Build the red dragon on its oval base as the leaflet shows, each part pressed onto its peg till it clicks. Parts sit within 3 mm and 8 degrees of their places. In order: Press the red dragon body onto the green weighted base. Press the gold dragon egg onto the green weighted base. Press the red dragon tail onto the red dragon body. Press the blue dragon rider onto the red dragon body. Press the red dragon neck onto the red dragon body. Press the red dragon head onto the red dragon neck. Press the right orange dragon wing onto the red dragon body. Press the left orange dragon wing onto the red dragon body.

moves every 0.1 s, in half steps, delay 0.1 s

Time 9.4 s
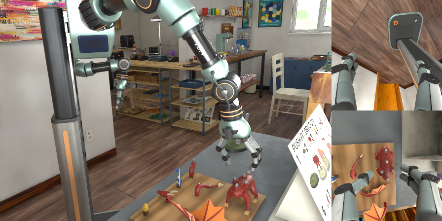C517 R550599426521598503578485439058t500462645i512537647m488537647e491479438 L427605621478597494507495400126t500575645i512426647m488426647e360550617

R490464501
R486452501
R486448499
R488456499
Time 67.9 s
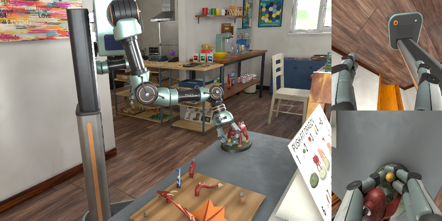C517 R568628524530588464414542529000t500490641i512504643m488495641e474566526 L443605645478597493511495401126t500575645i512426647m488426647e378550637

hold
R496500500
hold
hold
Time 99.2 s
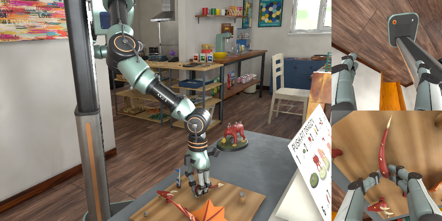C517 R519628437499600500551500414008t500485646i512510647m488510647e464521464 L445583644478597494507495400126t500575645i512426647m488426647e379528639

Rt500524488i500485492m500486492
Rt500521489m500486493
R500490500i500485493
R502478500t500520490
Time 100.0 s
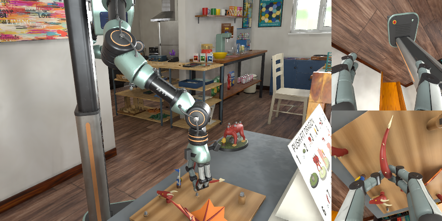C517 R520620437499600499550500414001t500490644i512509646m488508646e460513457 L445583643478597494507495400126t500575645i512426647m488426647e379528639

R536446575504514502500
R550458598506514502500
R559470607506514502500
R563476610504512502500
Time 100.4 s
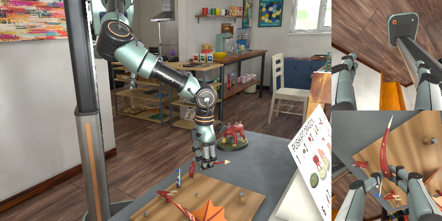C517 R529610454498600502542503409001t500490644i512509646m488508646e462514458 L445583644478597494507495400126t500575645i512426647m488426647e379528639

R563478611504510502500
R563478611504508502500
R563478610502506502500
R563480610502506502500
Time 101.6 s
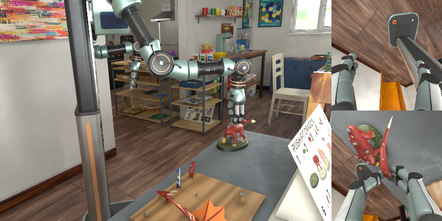C517 R572598525496600504531505405001t500490644i512509646m488508646e497535515 L445583644478597494507495400126t500575645i512426647m488426647e379528638

R550482602494500496500
R541482590496500496500
R527488564496500496500
R513492535
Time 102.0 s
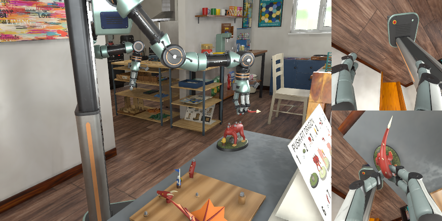C517 R582595546498600501531501405001t500490644i512509646m488508646e506528531 L445583644478597494507495400126t500575645i512426647m488426647e379528639

R505494516
R502496502500500498500
hold
hold
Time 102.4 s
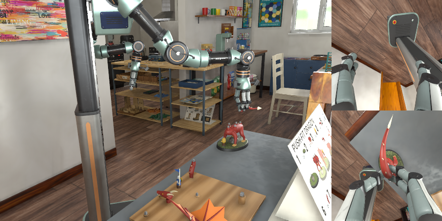C517 R584594549500600500531500405001t500490644i512509646m488508646e507527532 L445583644478597494507495400126t500575645i512426647m488426647e379528639

hold
hold
R496498498
R494498496
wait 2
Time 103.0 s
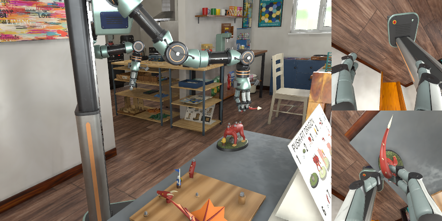C517 R583595549500600500531500405001t500490644i512509646m488508646e506528532 L445583644478597494507495400126t500575645i512426647m488426647e379528639

hold
R496516500497502494500
R494534502495504490500
R494538502497504492500
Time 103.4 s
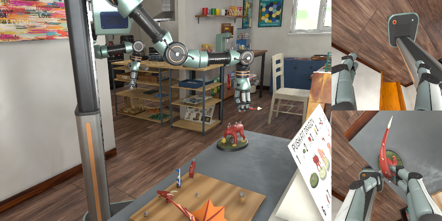C517 R583597549502600498530498405001t500490644i512509646m488508646e504529533 L445583644478597494507495400126t500575645i512426647m488426647e379528639

R496534500498502494500
R498522500
R498512500
hold
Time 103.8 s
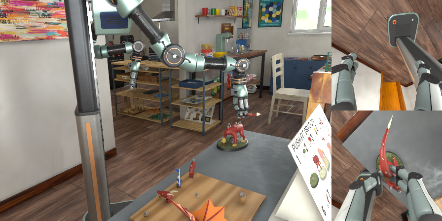C517 R583604549506600497529495404001t500490644i512509646m488508646e503529533 L445583644478597494507495400126t500575645i512426647m488426647e379528639

hold
hold
hold
hold
R498502500
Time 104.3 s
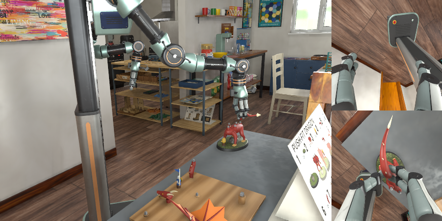C517 R583604549506600497529495404001t500490644i512509646m488508646e503529533 L445583644478597494507495400126t500575645i512426647m488426647e379528639

R500506500500500498500
R500506502
R498508500
R498508500
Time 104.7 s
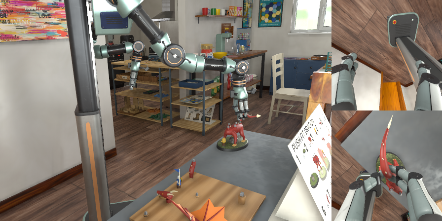C517 R583606549507600497529495404001t500490644i512509646m488508646e504529533 L445583644478597494507495400126t500575645i512426647m488426647e379528639

R498506500
R498506500
R498504500
R498502498
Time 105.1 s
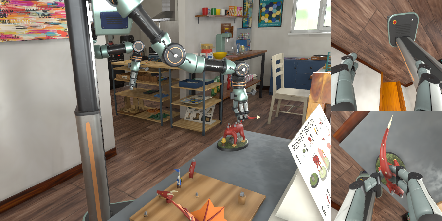C517 R583608549507600497529495404001t500490644i512509646m488508646e504529533 L445583644478597494507495400126t500575645i512426647m488426647e379528639

hold
hold
hold
R498502500
R498508500
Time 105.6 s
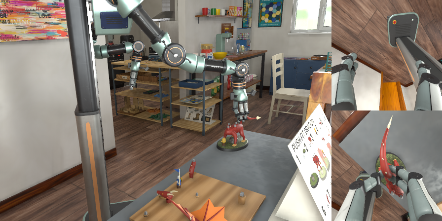C517 R583608549507600497529495404001t500490644i512509646m488508646e504529533 L445583644478597494507495400126t500575645i512426647m488426647e379528639

R498508500
R498508498
R498508498
hold
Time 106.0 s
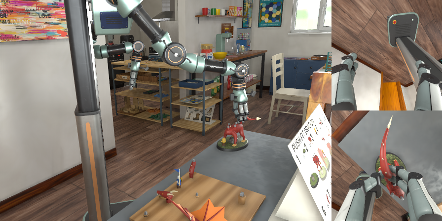C517 R583609549507600497529495404001t500490644i512509646m488508645e505528534 L445583644478597494507495400126t500575645i512426647m488426647e379528639

hold
R498504498
R498502498
R498498498
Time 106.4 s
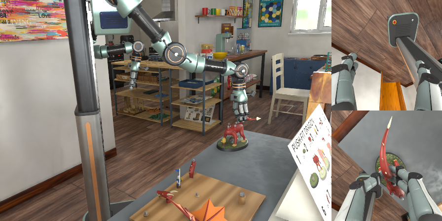C517 R583609549507600497529495404001t500490644i512509646m488508645e505528534 L445583644478597494507495400126t500575645i512426647m488426647e379528639

R498496498
R498496498
hold
hold
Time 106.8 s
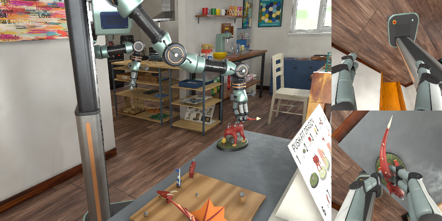C517 R583609549507600497529495404001t500490644i512509646m488508646e504529533 L445583644478597494507495400126t500575645i512426647m488426647e379528639

Rt500516492i500487494m500488495
Rt500506496i500496497m500497498
Rt500494500i500506499m500507500
Rt500490501i500510500m500510501
Rt500490502i500510501m500511502
Ri500508501
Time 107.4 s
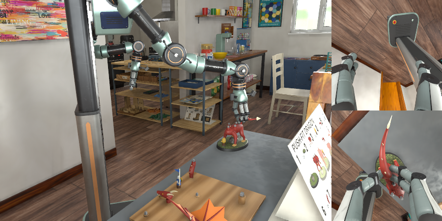C517 R583609549507600497529495404018t500482645i512517646m488517646e504529533 L445583644478597494507495400126t500575645i512426647m488426647e379528639

Rt500498500i500503500m500503500
Ri500500501
R498488500i500499500m500499500
R498470498
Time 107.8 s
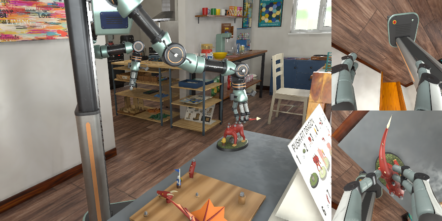C517 R583608549507600497529495404023t500480645i512520647m488520647e504529533 L445583644478597494507495400126t500575645i512426647m488426647e379528639

R496460498
R498456498
R498442498
R498418496
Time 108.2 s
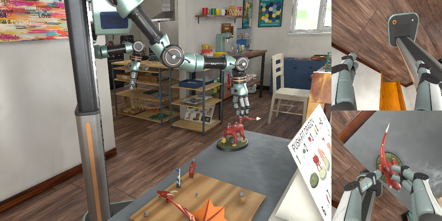C517 R583598549507600497529495404022t500480645i512519647m488519647e502531533 L445583644478597494507495400126t500575645i512426647m488426647e379528639

R498400496
R500390498
R498388500
R498388500
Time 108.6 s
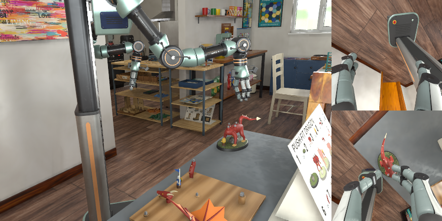C517 R583575548507600497529495404022t500480645i512519647m488519647e502530532 L445583644478597494507495400126t500575645i512426647m488426647e379528639

R495402492500500502500
R488428475502500502500
R476466448504498504500
R458504418507498507500
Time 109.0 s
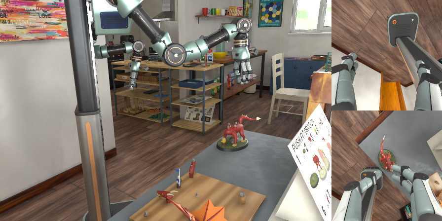C517 R581560543506600498529497404022t500480645i512519647m488519647e504530528 L445583644478597493507495400126t500575645i512426647m488426647e379528639

R446530401509498511500
R436542398507498513500
R432546400507500515500
R431544406507500513500
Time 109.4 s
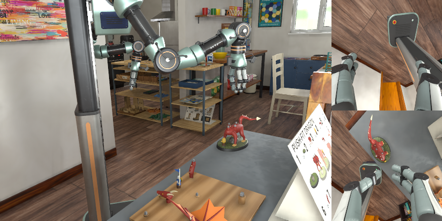C517 R567568522498600504530505405022t500480645i512519647m488519647e495534505 L445583644478597494507495400126t500575645i512426647m488426647e379528639

R427542408505502510500
R423542409505502508500
R421542409505504508500
R423540411505504508500
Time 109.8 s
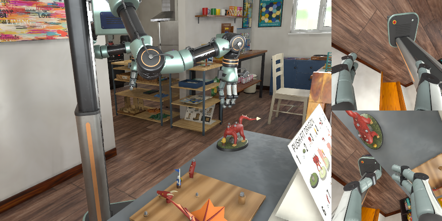C517 R551578502491599508528510405022t500480645i512519647m488519647e480530479 L445583644478597494507495400126t500575645i512426647m488426647e379528639

R423542411505504506500
R421542409503506506500
R421542409503506506500
R423544411504506504500
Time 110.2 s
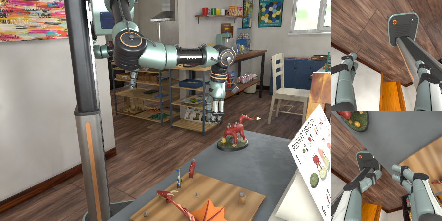C517 R534587483486598511524514404022t500480645i512519647m488519647e467513458 L445583644478597494507495400126t500575645i512426647m488426647e379528639

R427544412502506504500
R429546412502508504500
R431548412500508504500
R433552410498508504500
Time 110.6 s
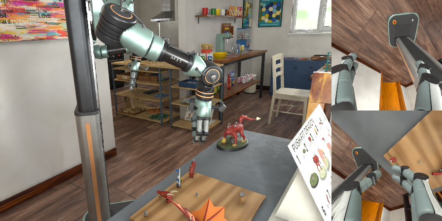C517 R519598464484598513518516403022t500480645i512519647m488519647e462498448 L445583644478597494507495400126t500575645i512426647m488426647e379528639

R441554415498508502500
R454554428498508502500
R466550447498506502500
R484540477
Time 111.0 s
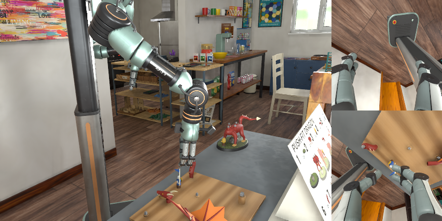C517 R508610448483598514512516402022t500480645i512519647m488519647e458502450 L445583643478597494507495400126t500575645i512426647m488426647e379528639

R494530496
R500518504498500500500
R502508502
R500502502
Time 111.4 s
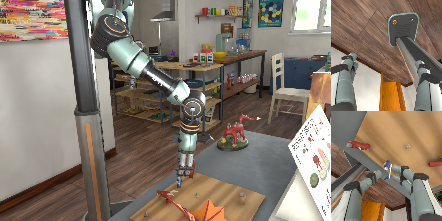C517 R508615447483598513512515402022t500480645i512519647m488519647e457508453 L445583644478597494507495400126t500575645i512426647m488426647e379528639

hold
hold
hold
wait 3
R500496504
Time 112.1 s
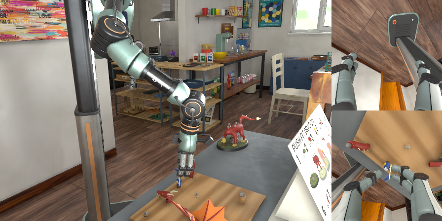C517 R508615447483598513512515402022t500480645i512519647m488519647e457508453 L445583644478597494507495400126t500575645i512426647m488426647e379528639

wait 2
R500498502
hold
R500500502t500496500i500504500m500504500
R498514504498498500500
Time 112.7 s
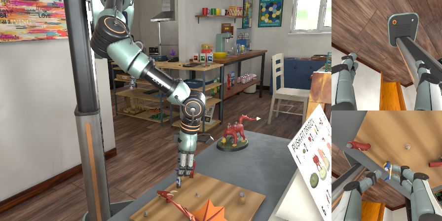C517 R508615447483598513512515402023t500479645i512520647m488520647e457508453 L445583644478597494507495400126t500575645i512426647m488426647e379528639

R496530506498496500500
R493542507498496500500
R491544507
R491538507498498500500
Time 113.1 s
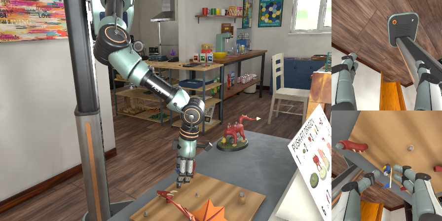C517 R507623448483598512514514402030t500476645i512523647m488523647e457516459 L445583644478597494507495400126t500575645i512426647m488426647e379528639

R494528505
R496518504
R498510502500500500500
R498504502
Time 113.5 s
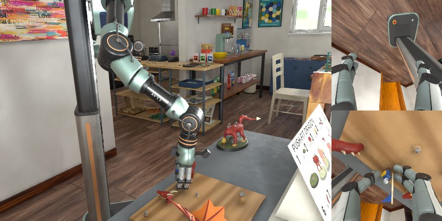C517 R506628449483598511515514402030t500476645i512523647m488523647e458520463 L445583644478597494507495400126t500575645i512426647m488426647e379528639

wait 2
Rt500504500i500496500m500495500
Rt500505500i500495500m500494500
Ri500495500m500494500
Rt500505500i500495500m500494499
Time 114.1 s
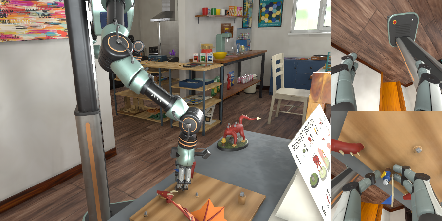C517 R506628449483598511515514402022t500480645i512520647m488519647e458520463 L445583644478597494507495400126t500575645i512426647m488426647e379528639

Rt500504500i500495500m500494499
Rt500505500i500495500m500494500
Rt500504500i500495500m500495500
Rt500504500i500495500m500495500
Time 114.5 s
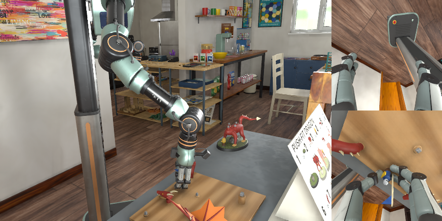C517 R506628449483598511515514402011t500485645i512514647m488512647e458520463 L445583644478597494507495400126t500575645i512426647m488426647e379528639

Rt500502500i500495500m500499500
Rt500499500i500495500
Rt500501499i500499499m500498499
Rt500510496i500494497m500492497
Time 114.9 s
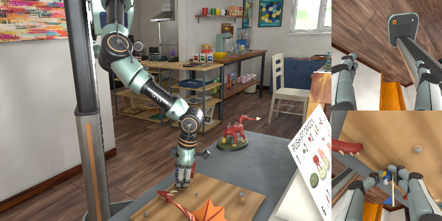C517 R506628449483598511515514402008t500485646i512510647m488511647e458520463 L445583644478597494507495400126t500575645i512426647m488426647e379528639

Rt500516493i500490495m500487495
hold
R500496502i500490496
R500486502
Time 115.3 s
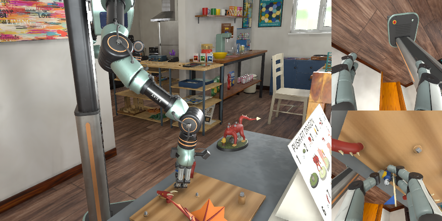C517 R506628449483598511515514402003t500488645i512509646m488508646e458520463 L445583644478597494507495400126t500575645i512426647m488426647e379528639

R500474502i500489495
R500458500t500515493i500487494m500489495
R500444500t500516492i500486493m500487494
R498434502t500518491i500485493m500485493
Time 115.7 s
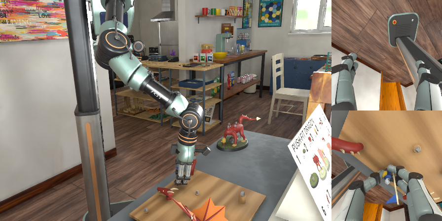C517 R506622449483598511515513402002t500489644i512509646m488508646e456513457 L445583643478597494507495400126t500575645i512426647m488426647e379528639

R498430506502496498500t500515493i500486494m500487494
R505446512504480496500t500516492i500485493m500486493
R512468521508460495500t500517492m500485493
R520480530511444491500t500514493i500486494m500487494
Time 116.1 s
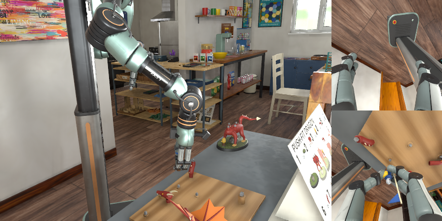C517 R507610450484598511525515404001t500490644i512509646m488508646e456501449 L445583644478597494507495400126t500575645i512426647m488426647e379528639

R523484536513434487500t500511495i500489495m500490495
R525486538513432487500
R527488542511428487500i500488494m500489495
R528488544511428487500t500514493i500487493m500487494
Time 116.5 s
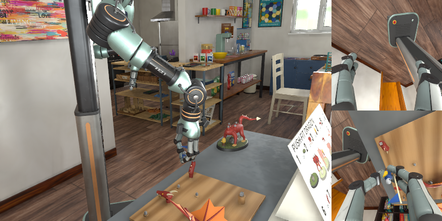C517 R512607458487598513568518429002t500490644i512509646m488508646e457501450 L445583644478597494507495400126t500575645i512426647m488426647e379528639

R530488545511430487500t500516492i500485493m500486493
R532488545509430487500t500517491m500485493
R534488547509428485500t500515493i500486494m500487494
R534490549507430485500t500517491i500484492m500485493
